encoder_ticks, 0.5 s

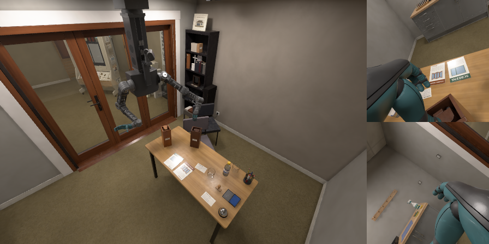R joints -36 10 -5 113 97 101 14, 234 -472 427, 57 -82 2, -82 -57 1, 96, tips 15 -31 111, 21 124 112, 4 124 113, -13 125 109. L joints 36 40 -29 79 75 -73 -50, 598 285 437, 1 1 -100, -47 88 0, 62, tips 15 -8 124, 21 -85 125, 4 -85 125, -13 -86 122. Torso joints 754. Base. Camera 1547 -738 1465, -59 52 -62, 66 75 1
1642,2164,1988,3334,3149,3200,2207,96,15,-31,111,21,124,112,4,124,113,-13,125,109,2458,2500,1722,2943,2905,1217,1475,62,15,-8,124,21,-85,125,4,-85,125,-13,-86,122,754,0,0,2048

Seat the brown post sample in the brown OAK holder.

1642,2164,1988,3334,3149,3200,2207,96,15,-31,112,21,124,112,4,125,113,-13,126,109,2452,2520,1733,2989,2915,1196,1506,62,15,-8,124,21,-85,125,4,-85,125,-13,-85,122,754,0,0,2048
